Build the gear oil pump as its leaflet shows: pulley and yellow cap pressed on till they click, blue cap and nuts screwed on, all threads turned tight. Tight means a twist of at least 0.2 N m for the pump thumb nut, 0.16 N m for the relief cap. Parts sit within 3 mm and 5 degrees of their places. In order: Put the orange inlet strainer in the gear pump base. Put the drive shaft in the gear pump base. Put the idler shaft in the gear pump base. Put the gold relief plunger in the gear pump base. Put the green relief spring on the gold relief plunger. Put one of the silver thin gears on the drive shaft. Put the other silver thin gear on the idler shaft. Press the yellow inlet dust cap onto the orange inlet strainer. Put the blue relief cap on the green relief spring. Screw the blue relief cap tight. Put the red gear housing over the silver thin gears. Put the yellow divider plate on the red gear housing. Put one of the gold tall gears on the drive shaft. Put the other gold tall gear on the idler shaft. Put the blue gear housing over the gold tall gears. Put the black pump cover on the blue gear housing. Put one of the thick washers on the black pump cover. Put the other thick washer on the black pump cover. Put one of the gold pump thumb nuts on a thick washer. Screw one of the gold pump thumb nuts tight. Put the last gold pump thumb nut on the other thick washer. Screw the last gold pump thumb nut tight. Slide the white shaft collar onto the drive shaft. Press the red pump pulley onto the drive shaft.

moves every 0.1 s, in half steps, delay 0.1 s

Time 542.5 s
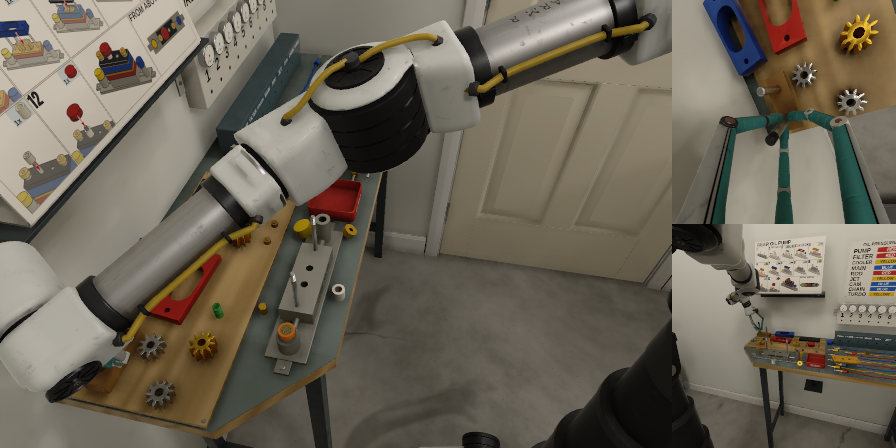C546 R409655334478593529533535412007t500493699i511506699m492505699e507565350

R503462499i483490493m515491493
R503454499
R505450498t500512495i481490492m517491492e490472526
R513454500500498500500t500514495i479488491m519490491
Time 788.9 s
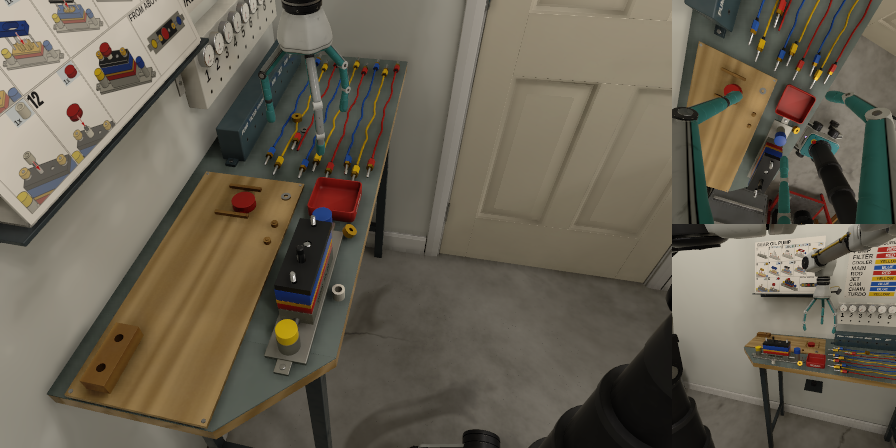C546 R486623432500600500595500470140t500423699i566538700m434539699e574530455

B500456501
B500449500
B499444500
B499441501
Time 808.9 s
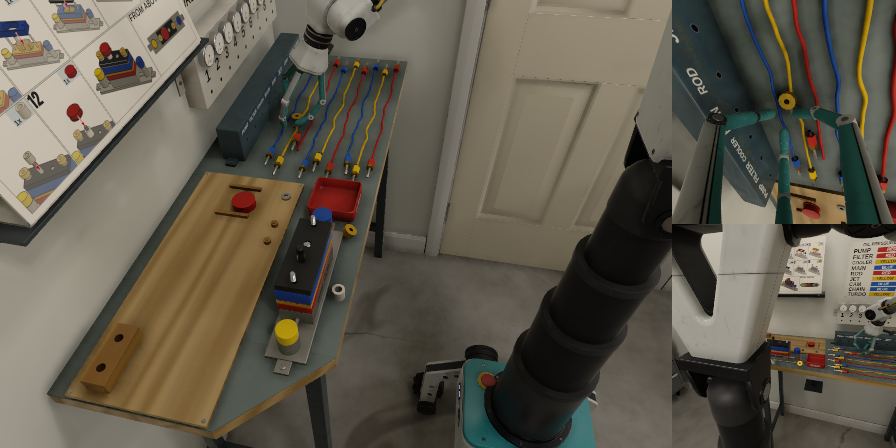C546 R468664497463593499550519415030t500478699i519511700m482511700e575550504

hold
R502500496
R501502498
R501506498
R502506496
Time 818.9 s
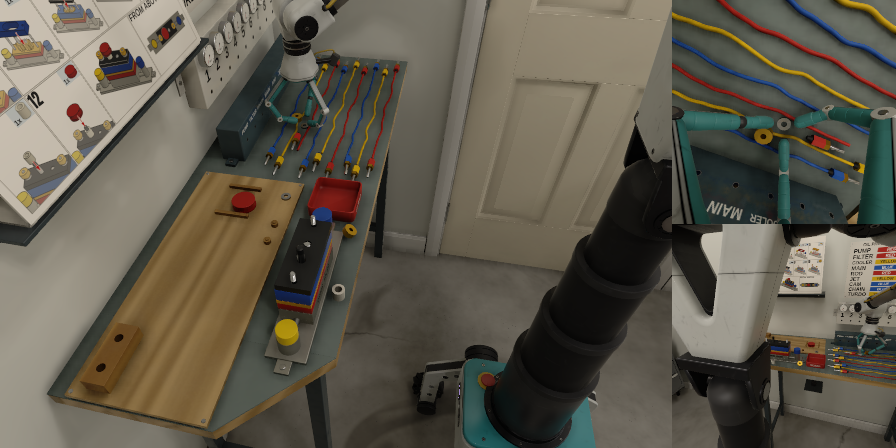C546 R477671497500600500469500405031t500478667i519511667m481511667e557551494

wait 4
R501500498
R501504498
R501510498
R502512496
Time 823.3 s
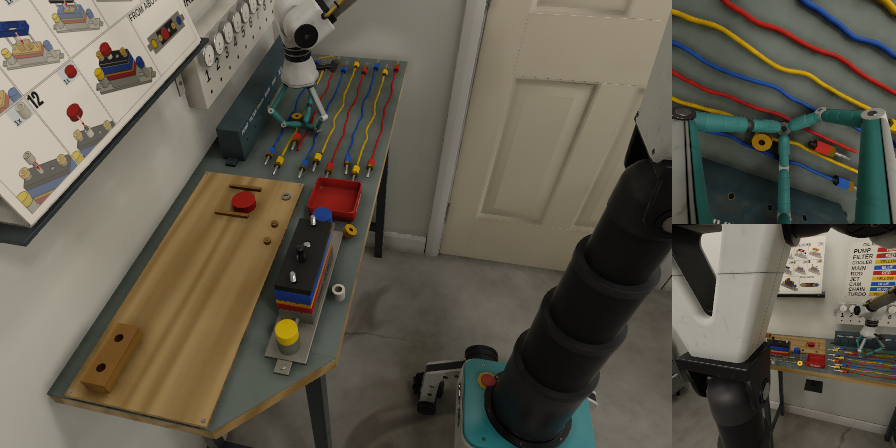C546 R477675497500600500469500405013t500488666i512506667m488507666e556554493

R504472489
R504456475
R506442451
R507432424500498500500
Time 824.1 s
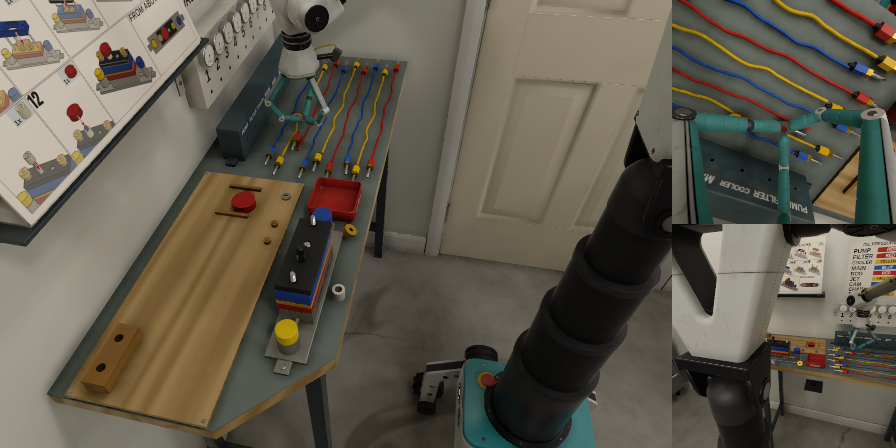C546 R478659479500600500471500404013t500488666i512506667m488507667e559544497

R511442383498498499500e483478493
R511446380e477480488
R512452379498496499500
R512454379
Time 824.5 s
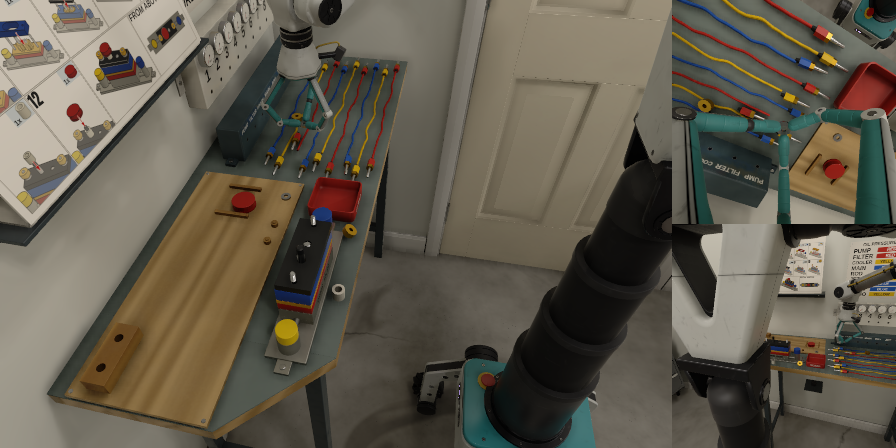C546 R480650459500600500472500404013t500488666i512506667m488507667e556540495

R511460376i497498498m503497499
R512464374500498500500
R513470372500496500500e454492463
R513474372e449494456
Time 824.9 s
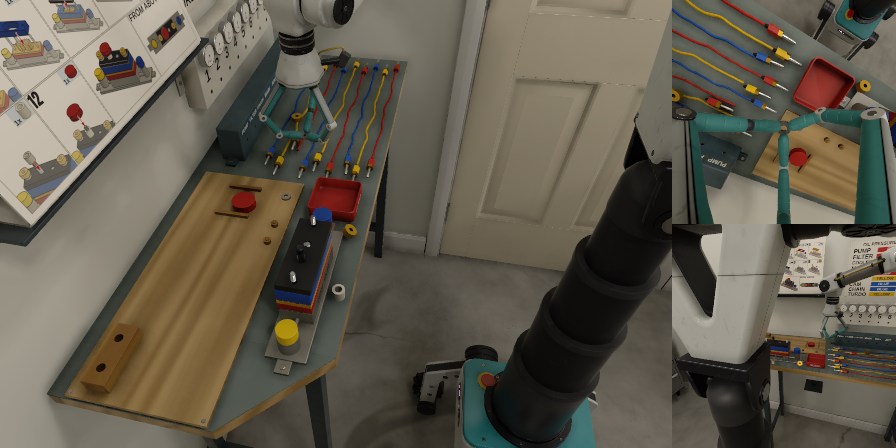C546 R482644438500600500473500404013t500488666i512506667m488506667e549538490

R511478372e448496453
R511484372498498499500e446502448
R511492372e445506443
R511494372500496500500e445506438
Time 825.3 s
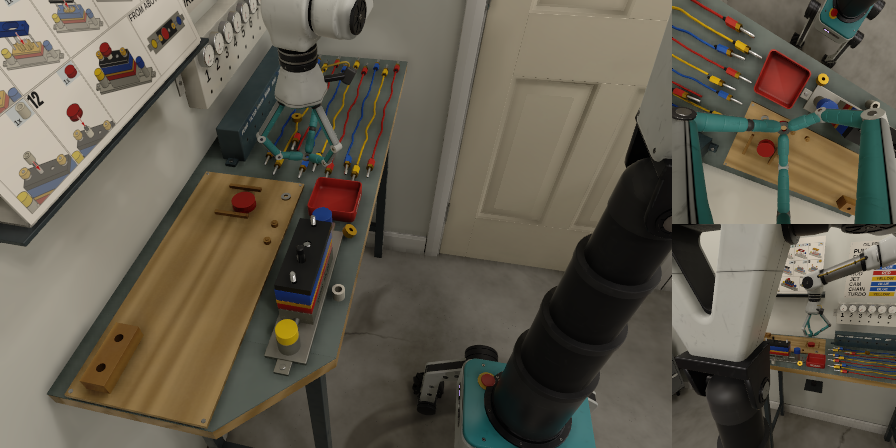C546 R484641417500600500475500403013t500488666i512506667m488506667e539538481

R513500372500496500500e444512431
R512504379e449514431
R510510398
R509514425
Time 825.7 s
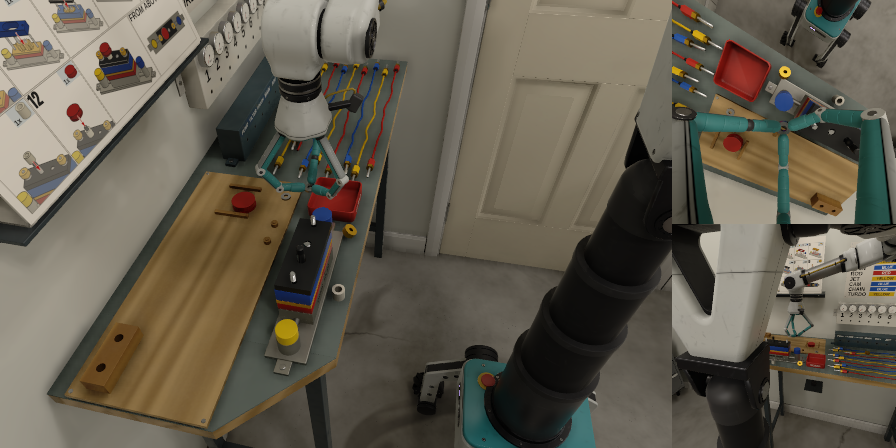C546 R485641396500600500477500403013t500488666i512506667m488506667e530540468

R505510457
R503504481499498502500
hold
hold
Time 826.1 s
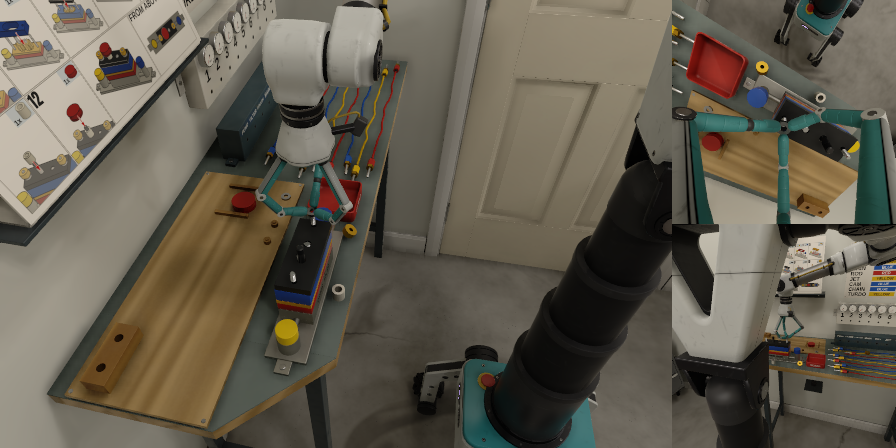C546 R486643388500600500477500403013t500488666i512506667m488506667e528541465

hold
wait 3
R502500496
R502504496502500505500
R502508496501500507500
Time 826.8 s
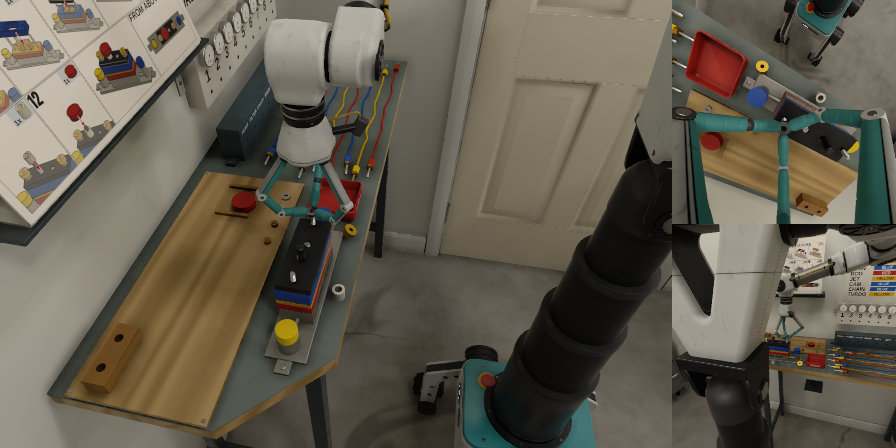C546 R486643388500600500478500403013t500488666i512506667m488506667e528542465

R504510497i498498499m504498497
R504512497
R503512499
R501514498
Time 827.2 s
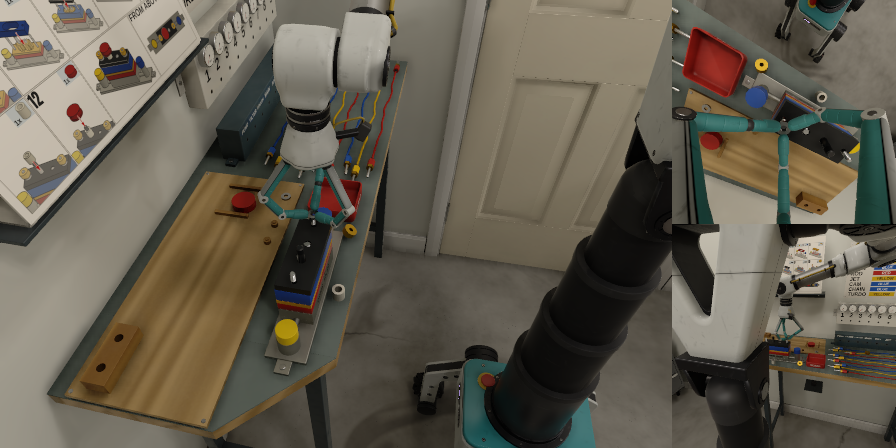C546 R486645388497600500478499403013t500488666i512506667m488506667e528543466

R502512496
R502512496
R502512496
R503512499
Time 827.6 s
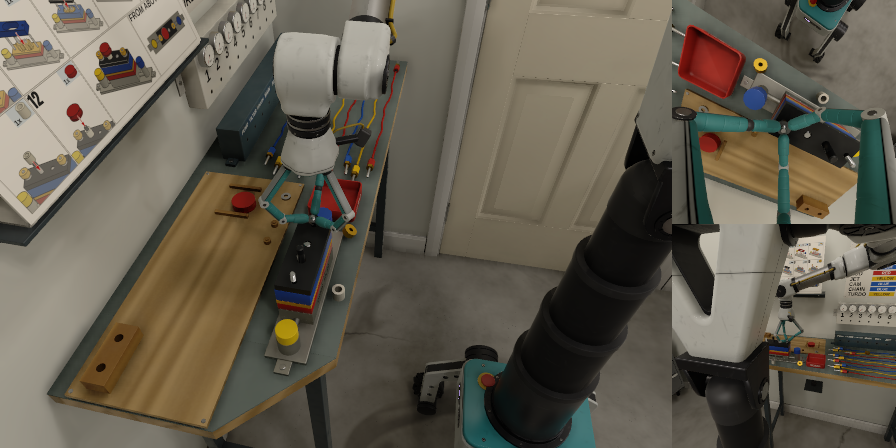C546 R486647388497600500478499403013t500488666i512506667m489506666e528544465

R503512499t500503498i497498499m503497499
R501510498
R502506496
Rt500502499i499499499m502499499
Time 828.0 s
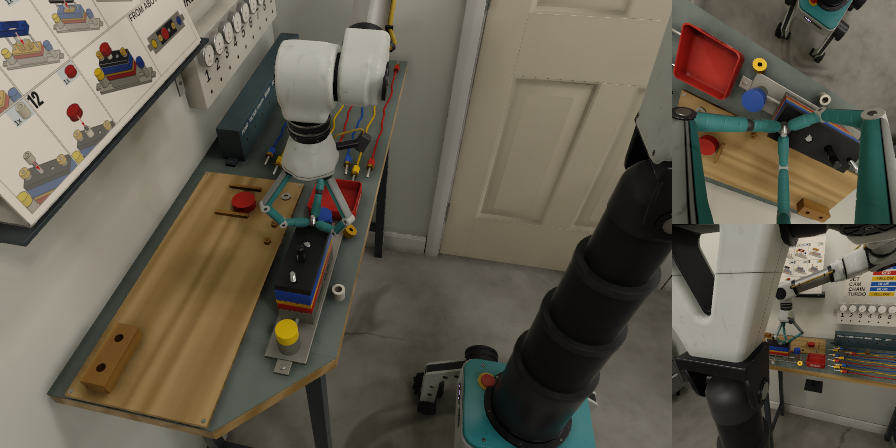C546 R486650388497600500478499403013t500488666i512506667m488506667e528546465

hold
hold
hold
hold
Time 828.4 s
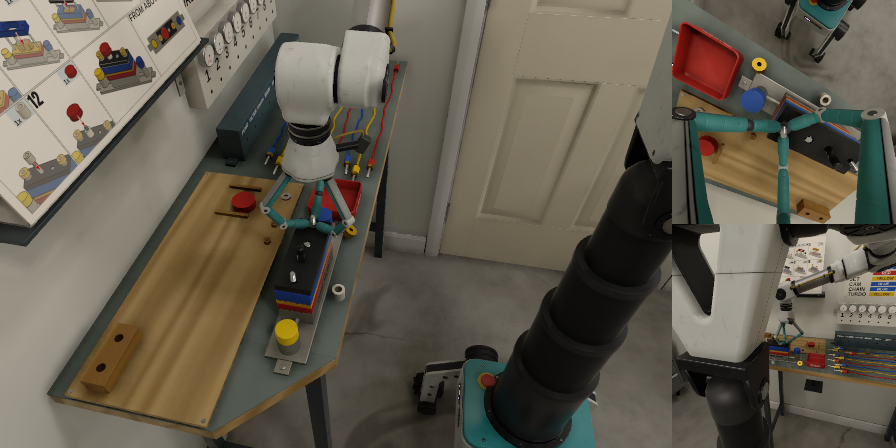C546 R486650388497600500478499403013t500488666i512506667m488506667e528546465

hold
Rt500501500m501499499
R502496496t500501500i500500501m501500500
Rt500499500i501501500m499501500
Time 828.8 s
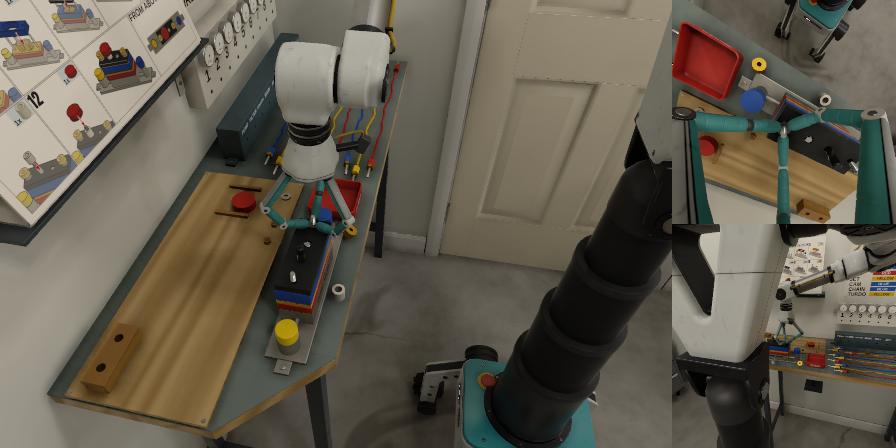C546 R486650388497600500478499403013t500488666i512506667m488506667e528546465

R502492501502502501500t500498500i502501500m498501500
R500480509500504500500t500497500i503502500m497501500
R496468523500508500500t500493500i505503500m495503500
R487466552500518500500t500493501i505504500m495504500e524476540
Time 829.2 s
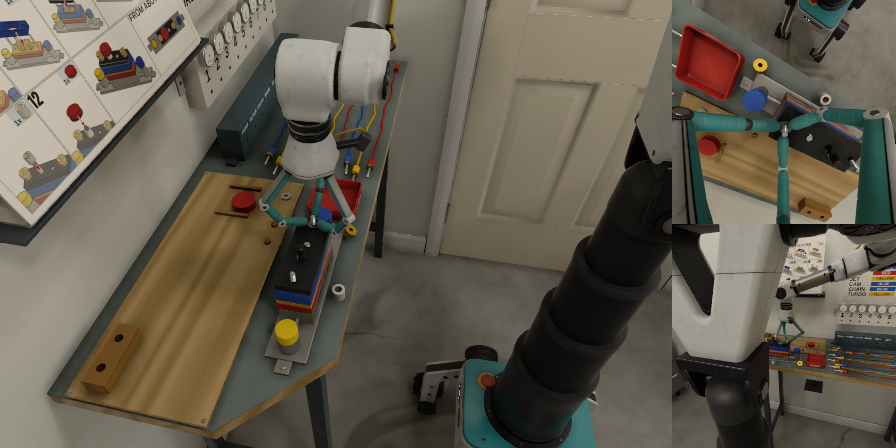C546 R486648389497600500476499403018t500486666i514507667m486507667e528545465

R477476581500528500500t500494501e530478549
R462502607499538497500e536492551
R453528620499544497500e538512548
R450556621499544497500e531528535
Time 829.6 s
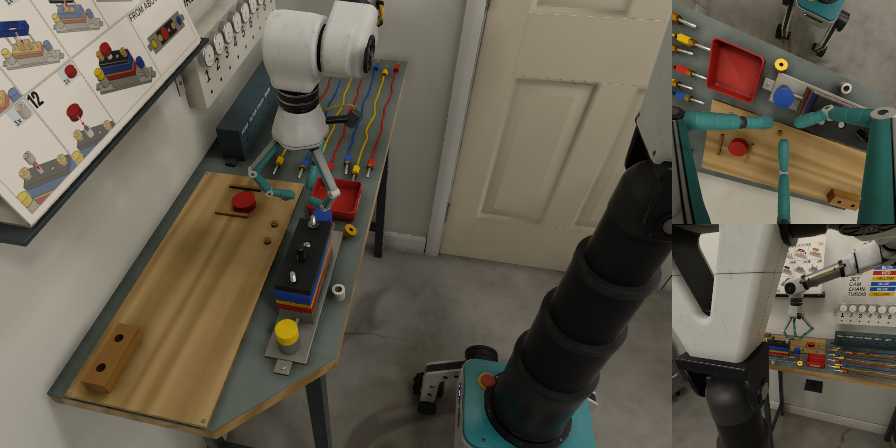C546 R480646406498600500457499410030t500479667i519511667m481510667e534543475

R453572616501542498500
R459586605501538498500
R464588592501532498500
R473580570501524498500
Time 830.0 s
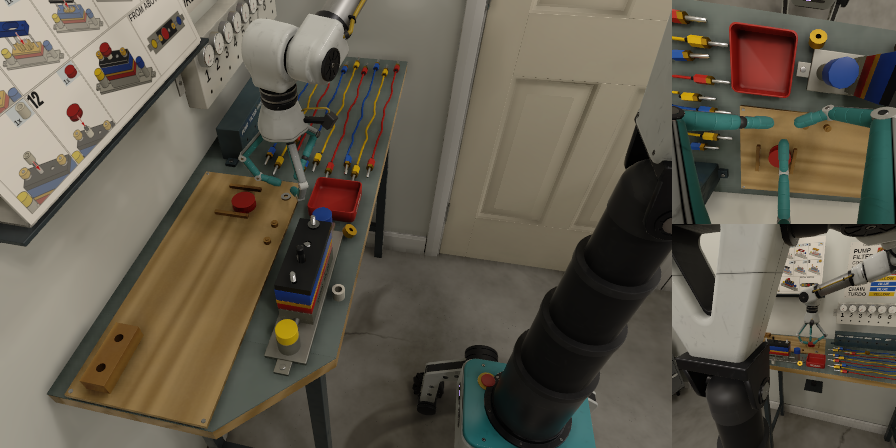C546 R472660425500600500437500422030t500479667i519511667m481511667e538550478

R482564545502516501500
R493538521
hold
R500502500
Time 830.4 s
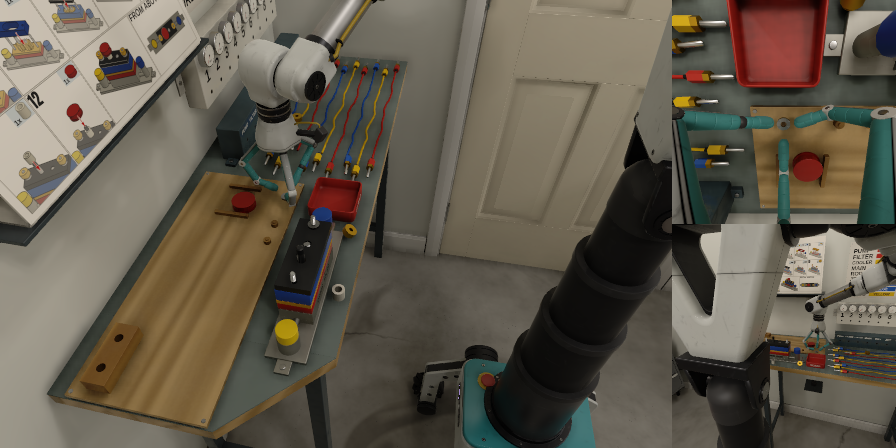C546 R470669431500600500432500427030t500479667i519511667m481511667e539555477

hold
hold
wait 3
R501500498
R499506497498500499500
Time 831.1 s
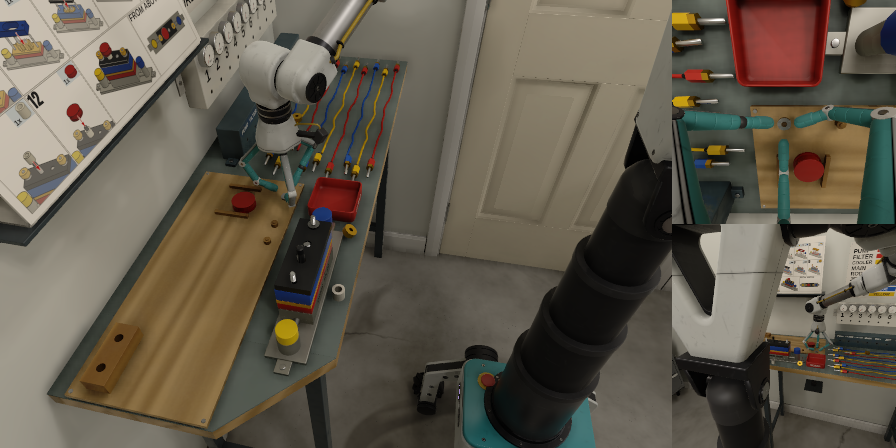C546 R470669431499600501432500427030t500479667i519511667m481511667e538555477

R499512497
R500514496
R502512496
R501508498e496502495
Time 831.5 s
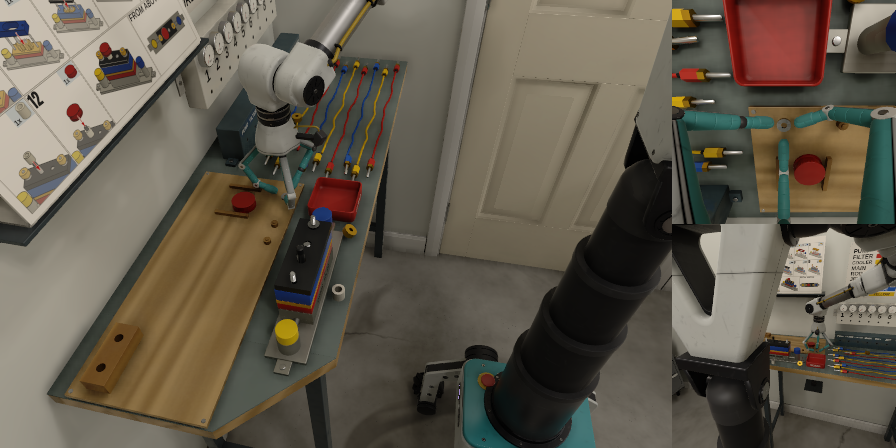C546 R470672431500600500432500427030t500479667i519511667m481511667e538557476

hold
hold
hold
hold
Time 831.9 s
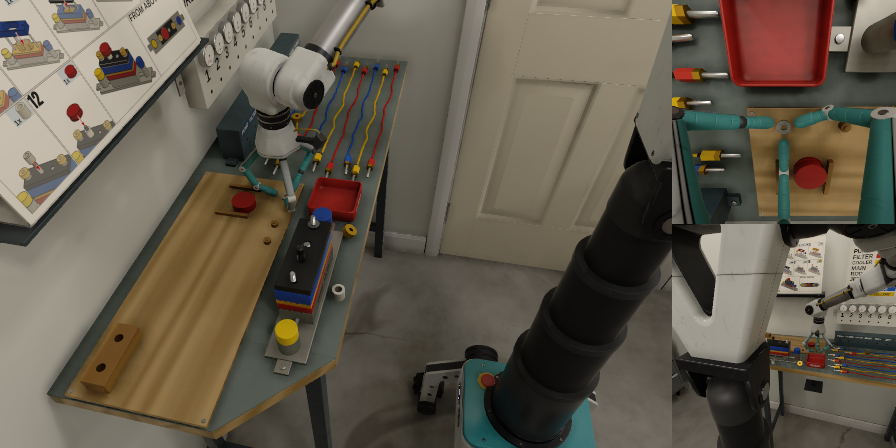C546 R469673431500600500432500427030t500479667i519511667m481511667e538556475

R504500497
R502502496
R502506496
R501506498
hold
R501496498t500499501
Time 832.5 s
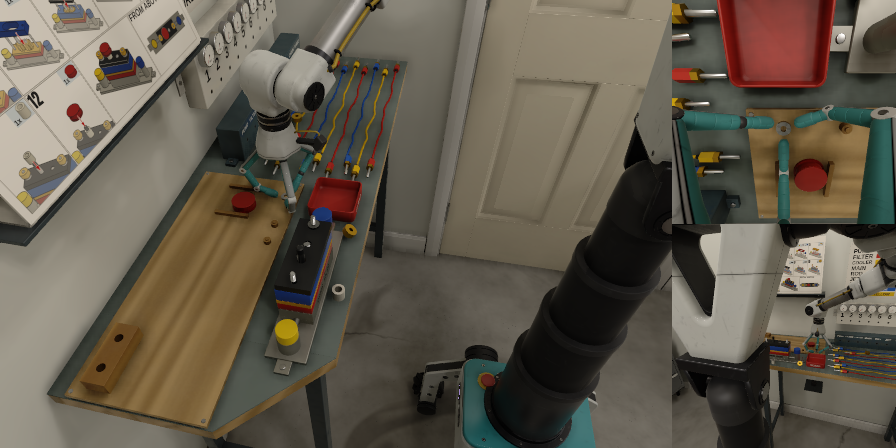C546 R469673431500600500432500427030t500479666i519511667m481511667e538557475

hold
hold
Rt500499501
hold
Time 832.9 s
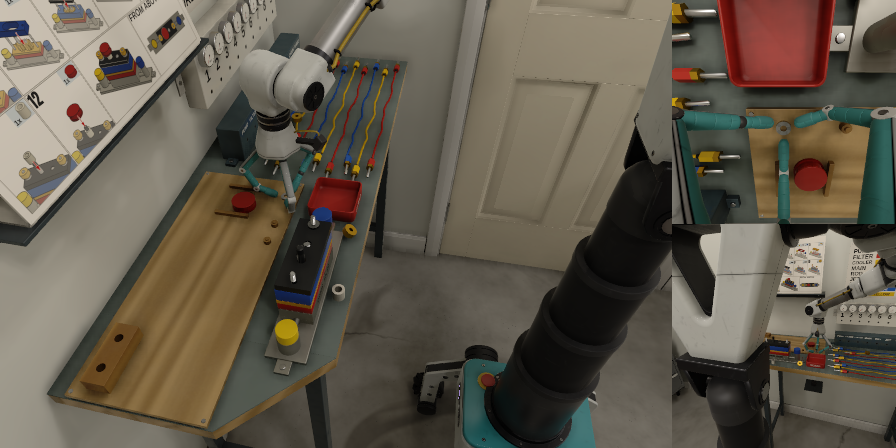C546 R469673431500600500432500427031t500478667i519511667m481511667e538557475

hold
Rt500504500i496498500m504498500
Rt500505500
Rt500505500i496498500m504498500
Rt500505500i496497500m504498500
Rt500505500i496497500m504498500
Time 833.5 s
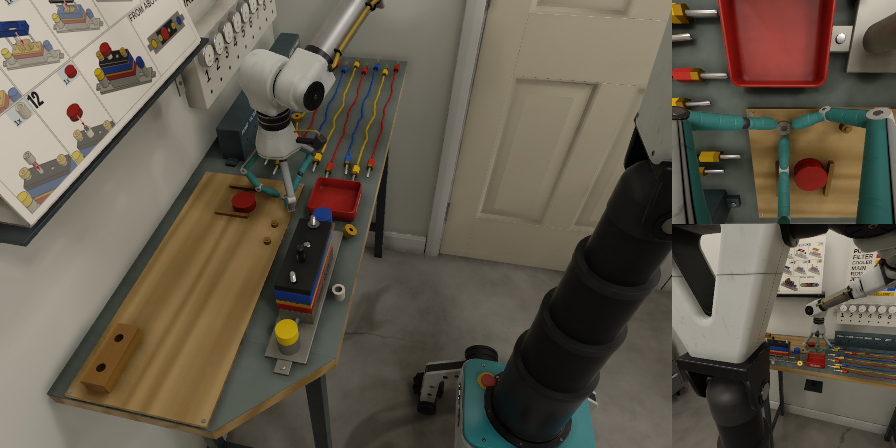C546 R469673431500600500432500427021t500483667i515509667m485508667e538557475

Rt500505500i496497500m504498500
Rt500501500i500500501m504498500
R502500496t500501499i498499499m502499499
Rt500503497i495497497m505497497
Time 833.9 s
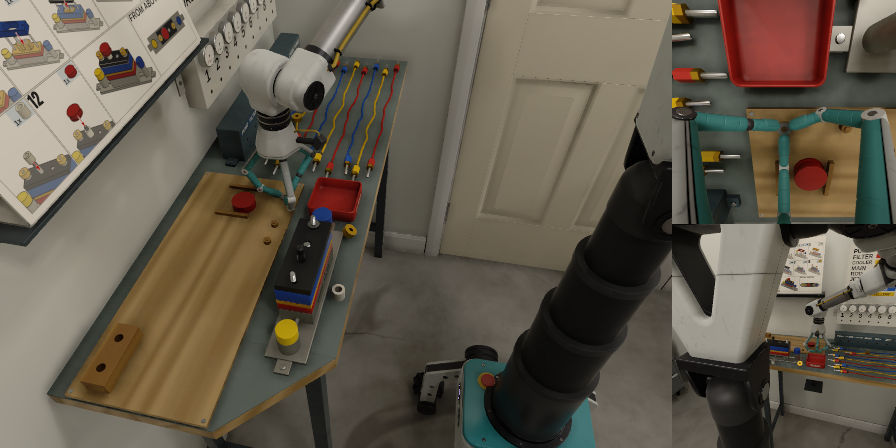C546 R469673431500600500432500427014t500487668i513507668m488507668e538557475

Rm504498497
Rt500503499
R503500499
hold
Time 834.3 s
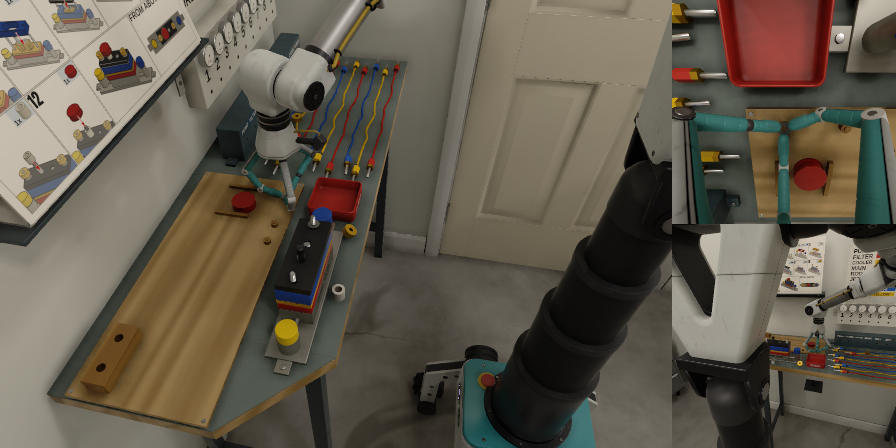C546 R469673431500600500432500427013t500488666i512506667m488506667e538557475

Rt500502499
hold
hold
R501494498
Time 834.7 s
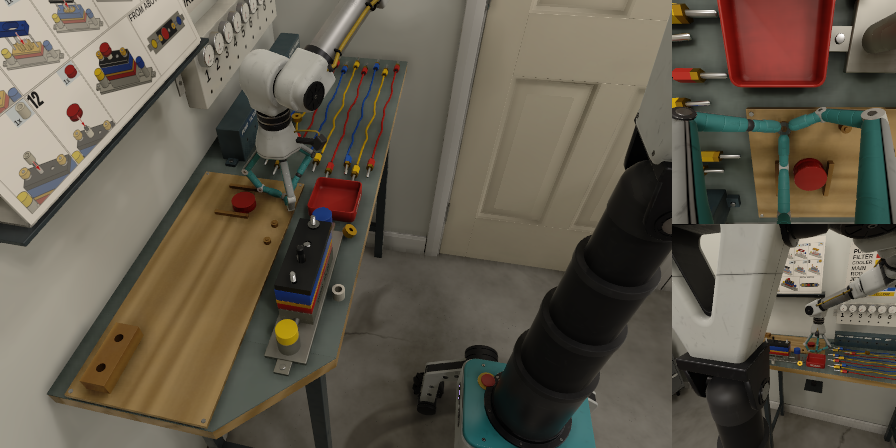C546 R469673431500600500432500427013t500489666i512506667m488506667e538557475

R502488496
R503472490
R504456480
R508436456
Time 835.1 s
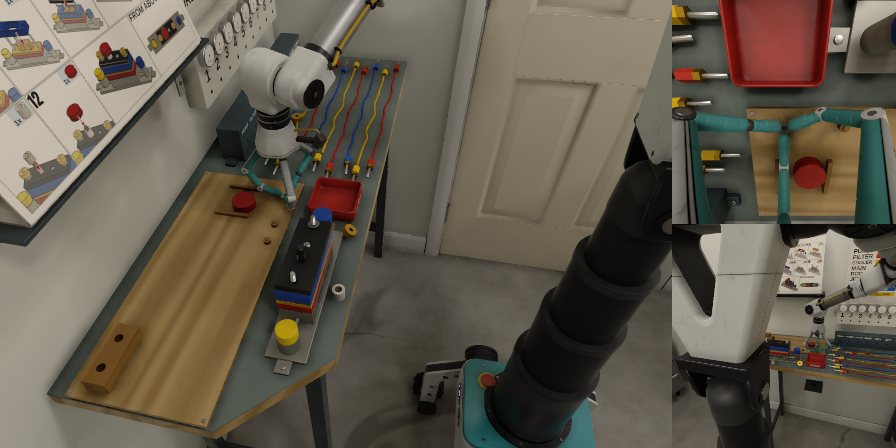C546 R470671430500600500432500427013t500488666i512506667m488506667e538555476

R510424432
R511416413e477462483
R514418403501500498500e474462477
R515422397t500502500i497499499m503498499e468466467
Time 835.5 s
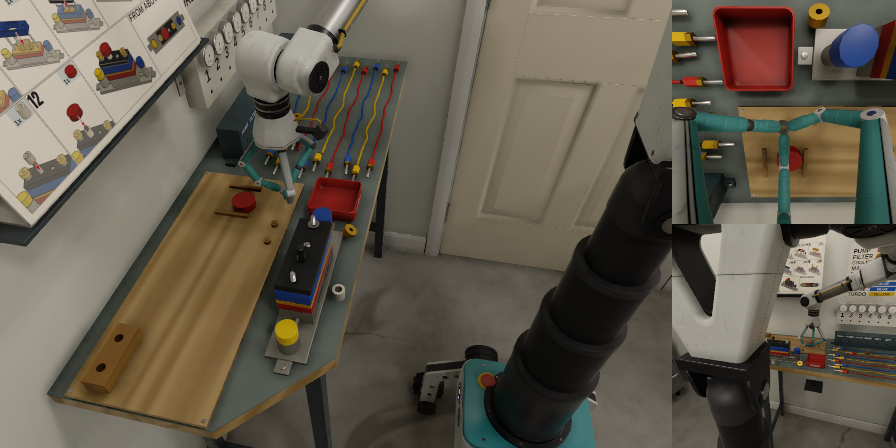C546 R471659419500600500432500427006t500490665i508504665m492505665e535549474

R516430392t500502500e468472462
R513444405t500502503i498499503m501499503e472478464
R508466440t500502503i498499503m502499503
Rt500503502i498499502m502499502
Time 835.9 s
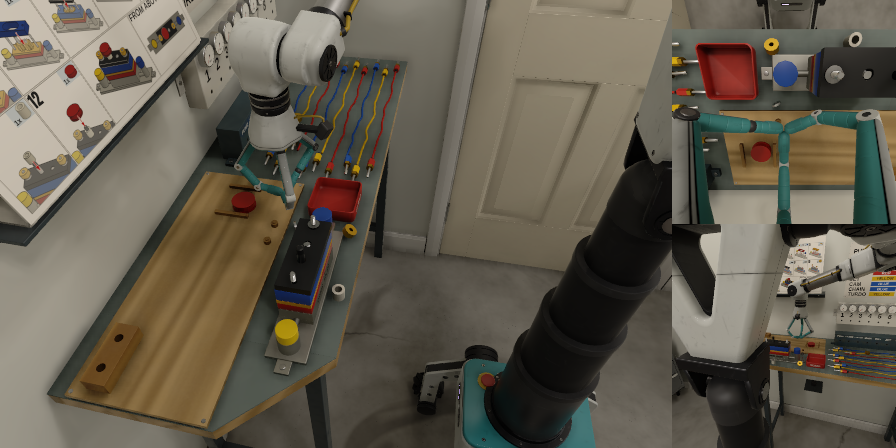C546 R473647403500600500432500427002t500492667i506504667m493504666e530545468

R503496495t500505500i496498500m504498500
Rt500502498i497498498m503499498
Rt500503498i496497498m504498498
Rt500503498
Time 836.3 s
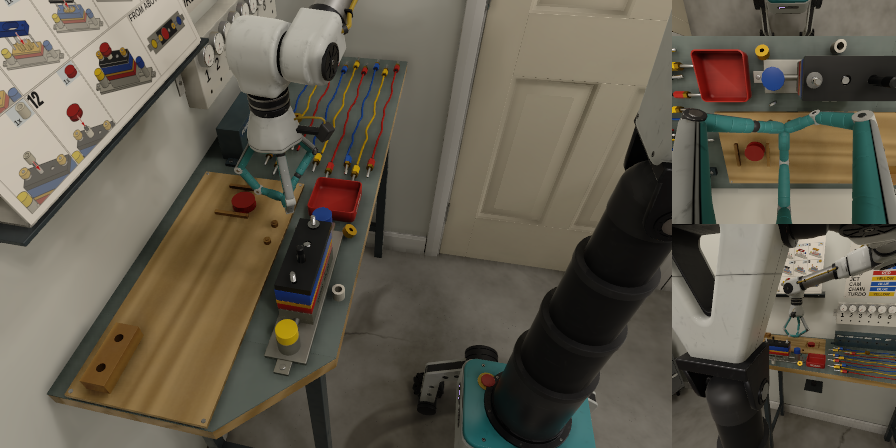C546 R474647401500600500432500427000t500494668i505503668m495503668e530545468

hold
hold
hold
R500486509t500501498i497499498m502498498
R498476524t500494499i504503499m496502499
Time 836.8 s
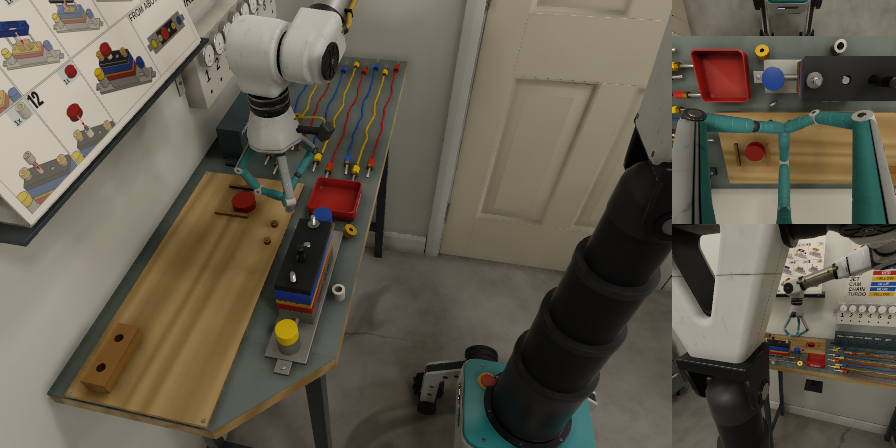C546 R474647401501600500432500427000t500495668i505503668m495503668e530544468

R494480556t500486500i511507500m489506500
R491502584t500485500i513508500m487508500
R489540603t500490501
R487574607e534530537
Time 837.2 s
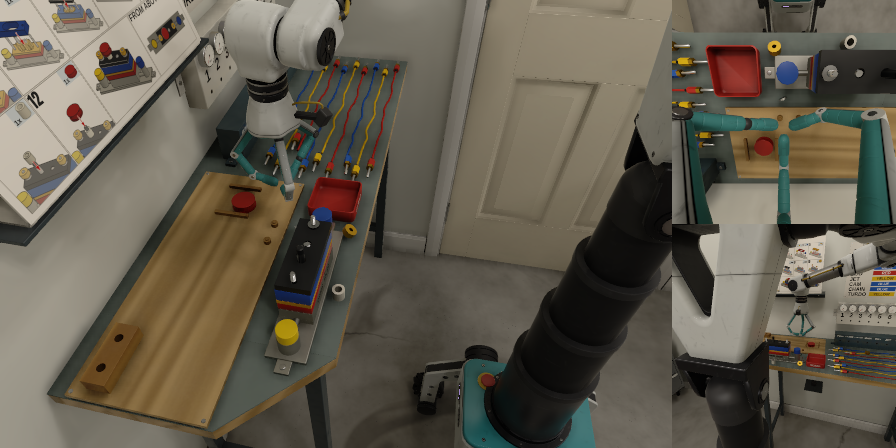C546 R472645411500600500432500427026t500480667i516510668m484509667e534544474

R489598594502500501500e523544520
R491606579e519548511
R495594554e512546502
R497574535
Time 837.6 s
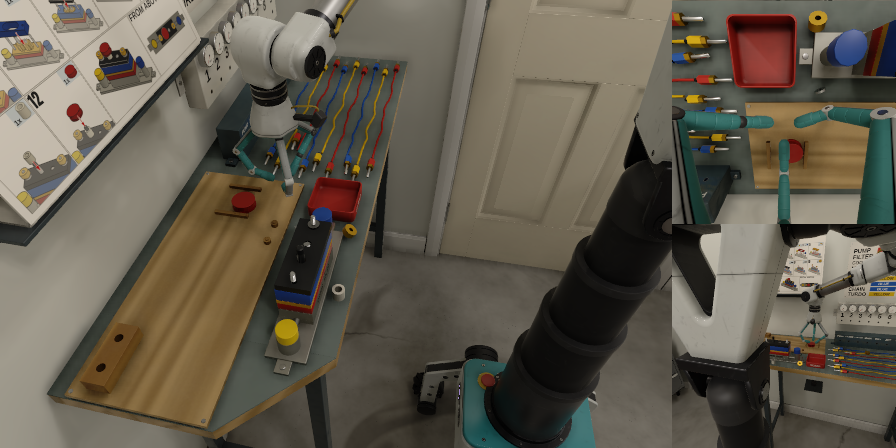C546 R470662428501600500432500427030t500478668i518511667m481511667e538552477

R500542516
R501518503
hold
hold
